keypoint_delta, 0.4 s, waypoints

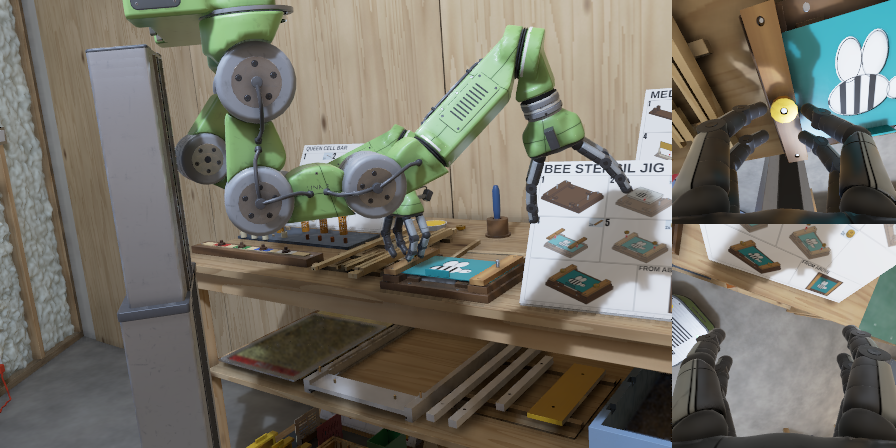R 373 215 1065, 34 94 6, 90 -30 -32, 126, tips 18 -74 147, 18 74 147, -18 74 147, -18 -74 147. L 128 395 1506, 0 100 0, 58 0 -82, 37, tips 18 26 147, 18 -27 147, -18 -26 146, -18 26 147. Base. Camera 461, -2 20 98, 100 10 0

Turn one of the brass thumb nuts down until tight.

R500500500t500500500i500500500m500500500r500500500 L514499493528500542471500456i500500500m500500500r500500500 B500500500
